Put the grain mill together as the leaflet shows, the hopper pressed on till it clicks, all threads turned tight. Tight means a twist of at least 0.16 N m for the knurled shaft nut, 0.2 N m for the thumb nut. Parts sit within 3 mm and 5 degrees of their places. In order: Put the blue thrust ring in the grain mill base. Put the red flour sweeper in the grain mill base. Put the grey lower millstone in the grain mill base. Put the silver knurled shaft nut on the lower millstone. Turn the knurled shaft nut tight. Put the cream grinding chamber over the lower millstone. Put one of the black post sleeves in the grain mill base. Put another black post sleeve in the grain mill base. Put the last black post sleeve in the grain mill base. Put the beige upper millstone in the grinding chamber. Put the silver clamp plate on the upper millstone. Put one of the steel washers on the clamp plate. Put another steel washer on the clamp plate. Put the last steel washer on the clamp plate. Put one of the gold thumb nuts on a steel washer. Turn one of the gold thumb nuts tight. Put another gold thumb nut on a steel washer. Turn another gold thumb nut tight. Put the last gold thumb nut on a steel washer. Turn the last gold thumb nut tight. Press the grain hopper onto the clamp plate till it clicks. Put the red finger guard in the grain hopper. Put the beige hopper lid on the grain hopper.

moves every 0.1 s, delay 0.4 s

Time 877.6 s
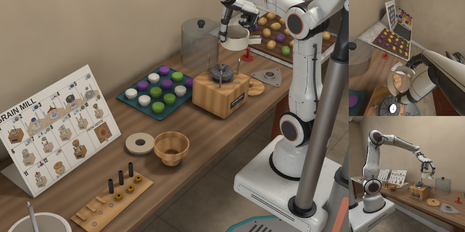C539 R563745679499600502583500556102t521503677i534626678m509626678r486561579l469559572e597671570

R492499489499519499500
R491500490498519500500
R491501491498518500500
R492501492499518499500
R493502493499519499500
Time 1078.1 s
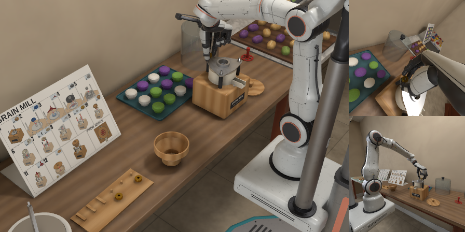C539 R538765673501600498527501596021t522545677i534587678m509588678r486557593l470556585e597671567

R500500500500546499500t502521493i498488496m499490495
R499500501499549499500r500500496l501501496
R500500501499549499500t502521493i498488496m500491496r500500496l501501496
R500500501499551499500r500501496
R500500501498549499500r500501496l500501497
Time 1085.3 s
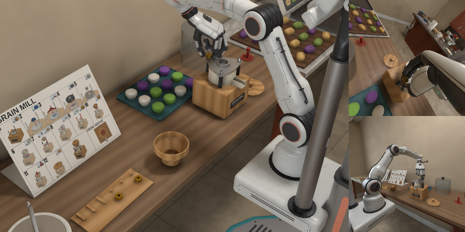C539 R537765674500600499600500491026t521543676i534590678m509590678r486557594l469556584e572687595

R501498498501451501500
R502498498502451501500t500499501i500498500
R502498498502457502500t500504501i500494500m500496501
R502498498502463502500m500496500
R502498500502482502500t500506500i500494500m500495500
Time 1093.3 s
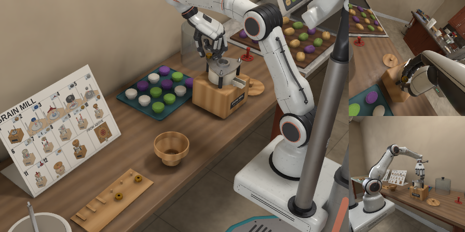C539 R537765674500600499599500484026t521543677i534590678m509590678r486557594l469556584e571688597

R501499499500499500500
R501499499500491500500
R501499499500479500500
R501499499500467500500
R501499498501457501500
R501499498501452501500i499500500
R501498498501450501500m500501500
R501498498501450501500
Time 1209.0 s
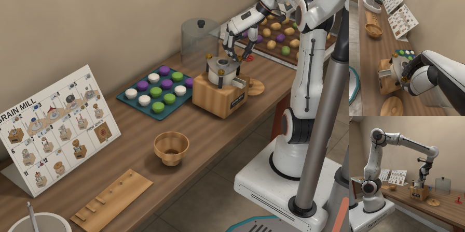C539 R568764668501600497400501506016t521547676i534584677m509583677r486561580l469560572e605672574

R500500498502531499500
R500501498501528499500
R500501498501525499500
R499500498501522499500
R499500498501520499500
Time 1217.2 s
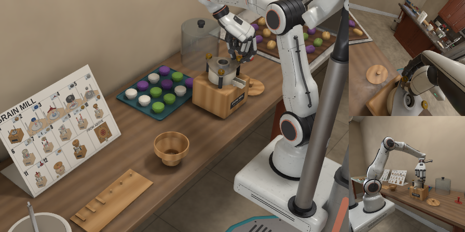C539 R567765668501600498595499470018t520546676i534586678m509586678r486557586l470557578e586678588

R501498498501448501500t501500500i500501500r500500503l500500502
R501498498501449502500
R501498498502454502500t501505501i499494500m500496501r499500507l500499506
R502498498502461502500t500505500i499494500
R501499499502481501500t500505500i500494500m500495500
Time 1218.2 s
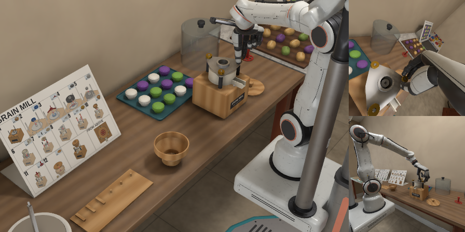C539 R568765668501600498530501595019t521546677i534586679m509586678r486557594l469556584e610670550

R500499502499554499500i498488496r500500496l501501496
R500500502499555498500m500493497r500501496
R500499501498552498500r500501496l500501497
R501499502498545499500r500501496l500501497
R501499501499532500500t502512497i498494498m500496498r500500499l500500499
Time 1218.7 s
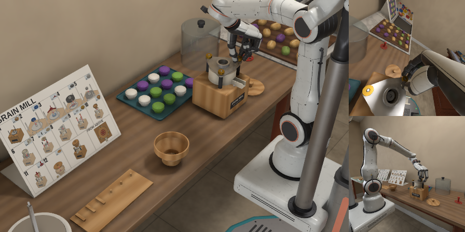C539 R567765668499600500591501542015t521548676i534585678m508584677r486557588l470557580e596672571

Rt500501500i500499500m500499500r500500502l501499502
Rt501499500i500501500m500500499
Rt501498500i500501500m500501500r500500502
R501500500t501498500i500502500m500502500
Rt500498500i500502500m500502500
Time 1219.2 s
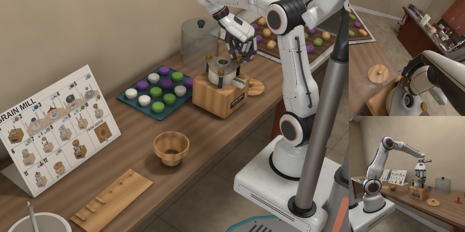C539 R567765668501600499594499466016t520548676i534585678m508585678r486557584l469557576e586679589

Rt500498500i500503500m500503500
R501499499500501500500
Ri500502500m500501500r500500501
Rt501500500r500500503l500500502
Ri499500499l500499505
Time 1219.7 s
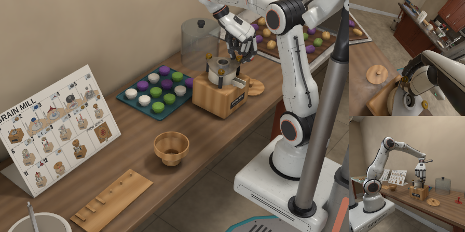C539 R567765668501600499594499466022t520544677i535588679m508588678r486557586l470557578e586679589

Rt501499500r500500503l500499505
Rm501501500r500500503
Rr500500503l500500502
R500499499500497500500r500500503
R500499499500485500500
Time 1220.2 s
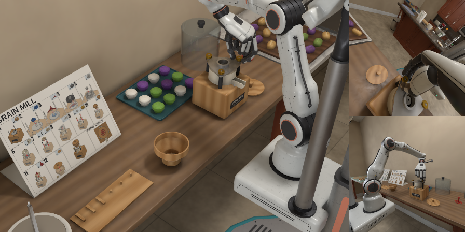C539 R567765668501600499594499465025t521543676i534590678m508590678r486557589l470556581e586679589

R500499499500471501500
R501499498500459501500
R501498498501450501500
R501498498501447501500
R501498498501448501500
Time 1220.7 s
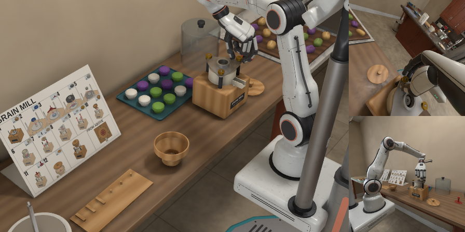C539 R567765668501600498597499475026t521543676i534590678m509590678r486557593l469556584e587678587

R501498498501448501500
R501498498502450501500t500502500i500499500m500497500
R501498498502457502500t500505500i500496500m500495500
R502498499502468502500
R501499500502492501500t500504500i500496500m499500500
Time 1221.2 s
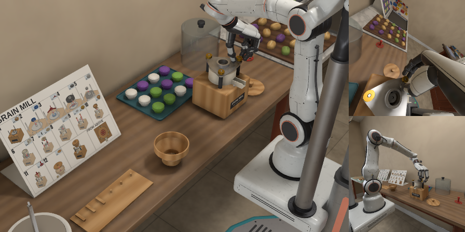C539 R567765668501600497574501567026t521542676i534590678m509591678r486557594l469556584e604670560

R500499500501517500500t500501500i500501500m500499500
R499500500500535500500t501508498i499497499m500496498r499500498l501500499
R500500501500547500500t502515495i499493498m500491497r500500496l501501496
R500500501500553499500t503520493i498490497m499490496r500500496
R500500502499554498500r500500496l501501496
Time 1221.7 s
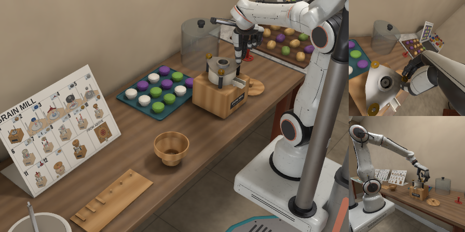C539 R568765668501600498534501594020t521546677i534587678m509588678r486557594l469556584e609670551

R500500502499555498500t503520494i498491497m499491496r500500496l501501497
R500500502499554498500r500501496l501501497
R501500501499548499500r500501496l500501497
R501500501498540500500t502516495i499493498m500493497
R501500501498524500500t501506498i500497499m500497499r500499500l500499500
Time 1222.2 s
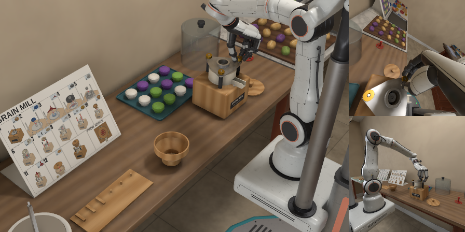C539 R567765668500600499591501542016t521548676i533586678m509585677r486557589l470557580e597671569

R501500500499507500500t500499500i500501500m500501500r500499502l500499502
R501499499500489500500t501498500
R501499499500474500500t501498500i500502500m500501500l501500501
R501499499500461501500t501498500i500502500m500502500
R501499499500451501500t500499500
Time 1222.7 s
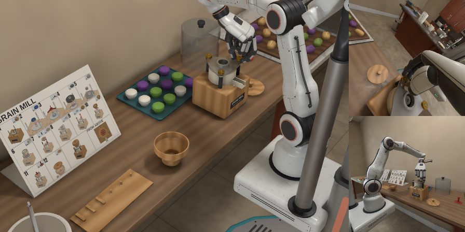C539 R567765668501600499594499466017t520548676i534586678m508586678r487557585l470558576e586679589

R501498498501447501500i499500500
R501498497501447501500i500499500
R501498498501448501500
R501498498501450501500m501499500r499500508l500498507
R501498498502457502500t500504500i500496500m501495500
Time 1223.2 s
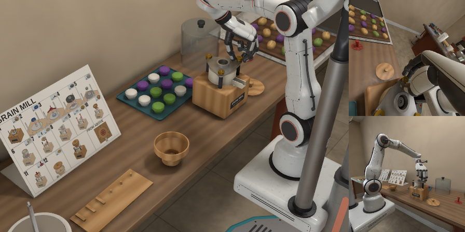C539 R567765668501600497595500530023t521545676i533589678m508589678r487557586l470557578e596672571

R502498499502466502500
R502498500502488501500i500496500m500501500
R501499500501513501500t501504499i500498499m499498499r500501499l501500499
R499500500500532500500t501513496i499495498m499494497r500500496l501501496
R500500501500545499500t502520494i498491497m499489496r500500496
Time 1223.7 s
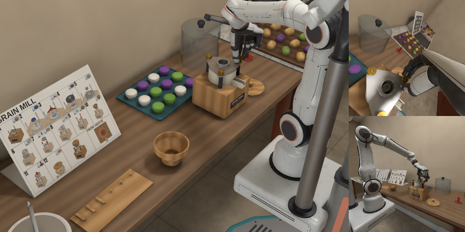C539 R567765668502600497541502591021t521545676i534587678m509587678r486556593l470555584e609670553

R500499501500552499500t502519494r500500496l501501496
R500499501500555499500t502520494i498490497r500500496l501501496
R500500502499553498500r500501496
R500500502498553498500r500501496l500501497
R501499502498549499500r500501496l500501497
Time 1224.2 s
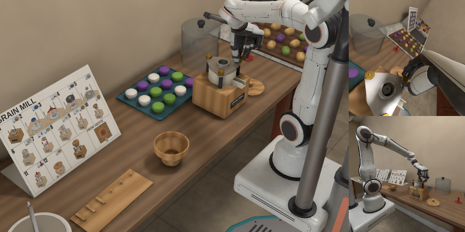C539 R567765668500600499572501570016t521548676i534585678m508584677r486557590l470556581e602670563

R501500501499543500500t503518494i498491497
R501500501499528500500t502508498i499496499m500496499r499500500l501500500
R501499501499510500500t500499500i500501500m500500499r500500502l500499502
R501499500499492500500m500501500
R501499499500477500500t500498500i500502500m500501500
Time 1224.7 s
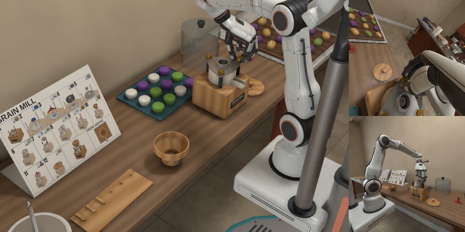C539 R567765668501600499598499481015t520548676i534585678m508585678r486558584l470558576e587678587

R501499499500463501500t501498500i500502500m500502500
R501499498500453501500t500497500i500503500m500502500
R501499498500448501500m500502500
R501498498501447501500i500501500
R501498498501447501500t501500500r500500503l501500502
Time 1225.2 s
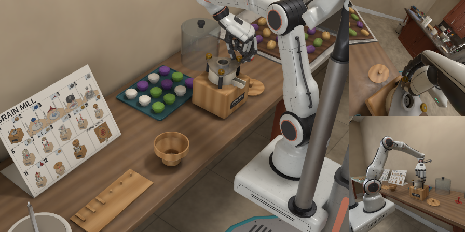C539 R567765668501600498599499488020t520545676i534587678m508587678r486557585l469557577e589676582

R501498497501448502500m501499500r500500508l501499506
R501499498502454502500t501505500i500495500m501495500l501498507
R502498499502463502500m501495500
R501498499502483501500i500495500m500494500
R501499500501507501500t501503499i499498499m500497498
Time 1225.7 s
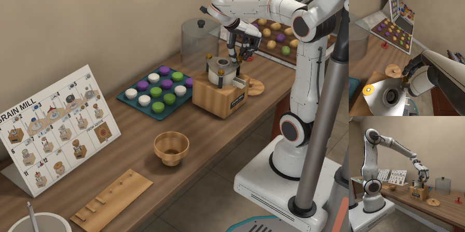C539 R567765668502600497565501576025t520543676i534590678m508589678r486557587l470557579e606670557

R500499500501529500500t501511497i499495498m499494497r500500497l500501497
R500499500500543500500t502519494i498491497m499491495r500500496l501500496
R499499501500551499500t502520494i498490497m499490496r500500496l501501496
R499499502499553499500t502520494i498489497r499500496l501501496
R500499502499554498500r499500496
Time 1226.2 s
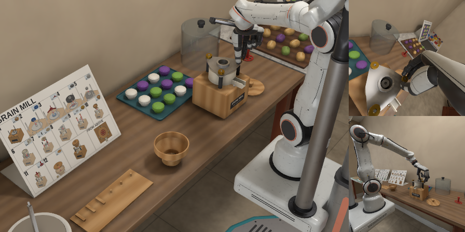C539 R568765668501600498539502592018t521546677i534586678m509586678r486557593l470555585e608670553

R500499502499555498500r500501496l500501497
R500500502499551499500r500501496l500501497
R501500502499544500500
R501499501499531500500t502510497i499495498m500495498r500500499
R501499501499514500500t501500500i500499500m500499500r500500502l500499502
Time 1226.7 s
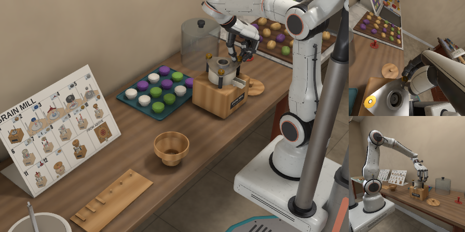C539 R567765668500600500598500520015t520548676i534585678m508584678r486557587l470557578e591674578

R501499501499503500500t500499500i500501500m500501500
Rt501498500i500501500m500501500
Rt501498500i500502500m500502500
Rt501497500i500503500m500502500
Rt500497500i500503500m500503499
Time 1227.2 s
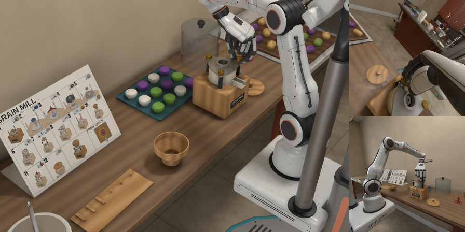C539 R567765668501600499594499465017t519547676i534586678m508585678r486558585l469557577e586679589

Rt500499500
hold
Rr500500503l501500502
Rt501500500m501500500
Rr500500503l500500502
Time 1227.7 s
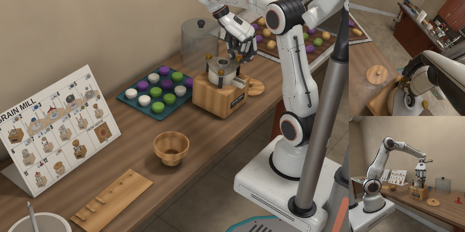C539 R567765669501600499594499465025t520543676i534590678m508589678r486558586l469557578e586679590

Rr500500503l500500502
Rm500501500l500500502
Rr500500503l500500502
R501499499500498500500r499500503l500500502
R501499498500486500500
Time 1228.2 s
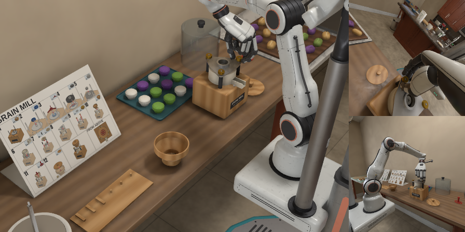C539 R567765669501600499594499465025t521543676i534590678m509590677r486558590l469557580e586679590

R500500497500473501500r500499501l501499501
R501499497500460501500l501499501
R501498498501451501500l501499501
R501498498501447501500
R501499498501447501500
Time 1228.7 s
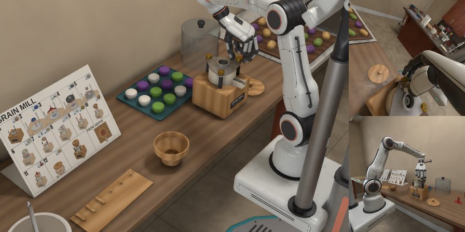C539 R567765668500600498599499485026t521543676i534590678m509591677r486557593l469556583e588677585

R501499498501447501500
R501498498501449501500t501502500i499496499m500499500
R501498498502456501500t501504500i499494499m500496500
R502498499502466502500i500494500
R501498499502490501500t500504500i500501500m500496500
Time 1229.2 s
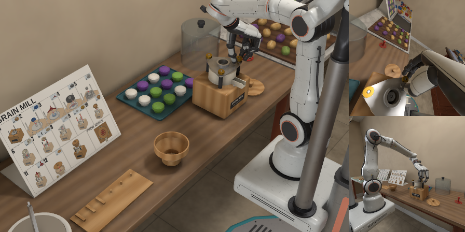C539 R567766668501600497575501566026t521543676i534590678m509591677r486557594l470555584e600671566

R501499499502515501500t500499500i500499500m500501500
R500500500501534500500t501507498i499495498m500498499r500501499l500500499
R500500501500545499500t502514496i498490497m500493497r500500496l501500496
R499500501499551499500t502520493i498488496m500491496r500500496l501501496
R500500501499553499500t503519494r500500496l501501496
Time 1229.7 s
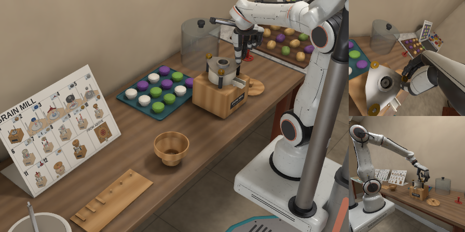C539 R568765667501600499538501593020t521546677i534588678m509587678r486557594l470555584e610670551

R500500502499555498500t503519494i498489497r500500496l501501496
R500500502498554498500t504519494r500500496
R501500501498548499500r500501496l500501497
R501500501499542500500t504516495i498491497m499494498r500500497
R501500501499525500500t502507498i499496499m500497499r499500500l501500500
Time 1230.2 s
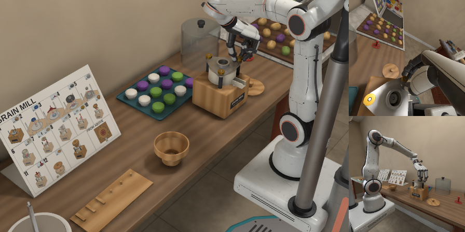C539 R567765668500600500597500524016t520548676i534585678m509585676r486557588l470557579e594673574

Rt500499500i500501500m500501500r500500502l501499502
R502500500499490500500
R501500499499475500500t500498500i500502500m500502500r500500501l500500501
R501499498500462501500t500498500i500502500m500502500
R501499498500453501500
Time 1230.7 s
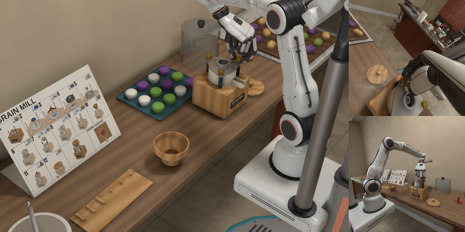C539 R567765668501600499594499466017t520548676i534586678m509586677r486557585l470557576e586678589

R501498498501447501500
R501498498501446501500m500499500
R501498498501448501500
R501499498501449502500t502500501i499498500m500501501r500500507l500499506
R501498498501455502500t502504501i499494500m500497501l500499507
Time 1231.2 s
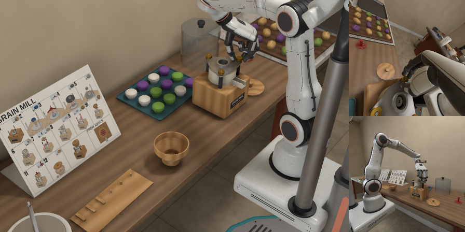C539 R567765668501600497596500528023t520544676i534588678m509588677r486557586l470557578e592674577

R502498499502464502500i500494500
R501498499502485501500t500506500i500499499m500495500
R501499499502510501500t500506498i499495498m500498499
R500500500501531500500t501514495i498491497m500495497r499501497l501500497
R500499500500544500500t502520493i498487496m499491495r500500496
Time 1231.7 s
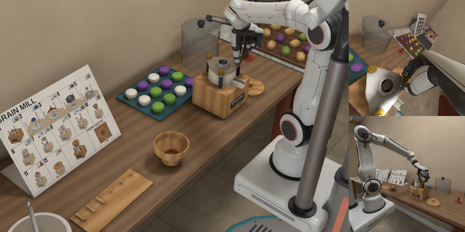C539 R568765668502600497531502595019t521546677i534586679m509586678r486557593l469556584e610670550

R499499501500550499500t503521493i498487496r500500496l501501496
R500499501499553498500r500500496l501501496
R500499502499555498500r500500496
R500499502499555499500t504521493r500501496l500501497
R501499502499550499500i497488496r500501496l500501497
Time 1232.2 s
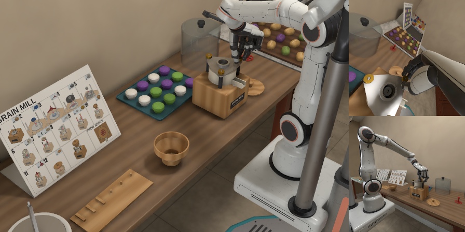C539 R567765668500600500576501565015t520548676i535585678m508584677r486557590l470556581e602670562

R501499501498544500500t504520494m500494498
R502499501498529500500t502510497i499494498m500497499r500500499l501500500
Rt500499500i501500500m500500499r500499502l500499502
R502499500499493500500i500501500m500501500
R501499500500478501500t501499500i500502500m500502500
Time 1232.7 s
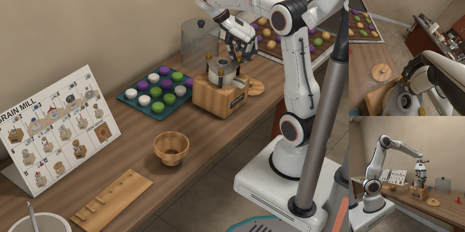C539 R567765668501600500597499475014t520549676i535585678m508584677r486558584l470558576e587677586

R501499499500465501500t501499500i499503500m500502500
R501499498500454501500t500498500i500504500m500503500l501500500
R501498498500447501500t500497500
R501498497501447501500t499498499
R501499498501447501500i500502500m500499500r500500501l500500501
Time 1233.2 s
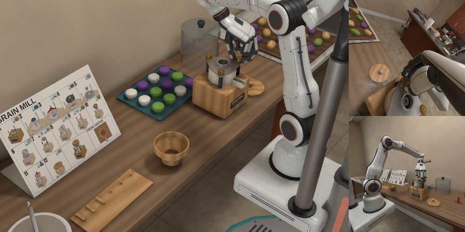C539 R567765668500600498599499486019t520546677i535586678m508586677r487557586l469557578e587677586

R501499498501448502500t501500500i499501500m501500500r500500503l500500502
R501498498502454502500t502504501i499494500m501497501r499500508l500498507
R501498498502462502500
R501498499502481501500t501505500i499493499m500496500
R501499500501505501500t500505500i499499499m500501500
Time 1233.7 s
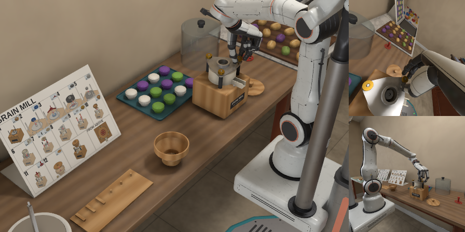C539 R568766668501600497559502580026t520542676i535591678m508588677r487557587l469557579e605670558

R500499500501527500500t500505499i499496499m500498499
R500499500500542500500t501512497i499491498m500494498r500501497l501501497
R500500501500550499500t503519493i498487496m500490496r500500496l501501496
R500500501499553498500t503521492i497487495r500500496
R499500501499554498500t503523493i497487496m499492497r500500496l501501496
